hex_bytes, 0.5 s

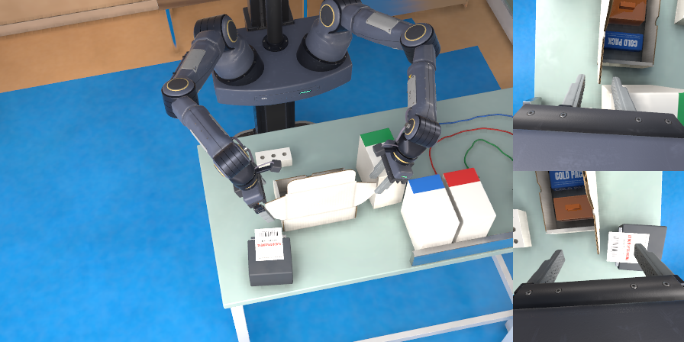R -65 1461 908, 32 94 7, 18 1 -98, 108. L 242 1478 964, -43 90 -7, -17 -1 99, 40. Base. Camera 1659, -5 82 57, 100 6 0

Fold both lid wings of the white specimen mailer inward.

7FD7FE94980C8007FDAB28078098D67F57FF7FAFFF800800800
